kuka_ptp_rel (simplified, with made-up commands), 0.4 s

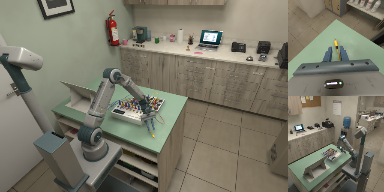R joints -3 44 -21 111 -30 55 -38, 414 -227 47, -49 -51 -70, -72 70 0, 25. Torso joints 570. Base. Camera -372 -651 996, 70 42 -58, 47 -88 -6

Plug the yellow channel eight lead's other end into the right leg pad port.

PTP_REL {A1 0.89, A2 0.55, A3 -0.64, A4 1.35, A5 -0.93, A6 -2.34, A7 0.20}
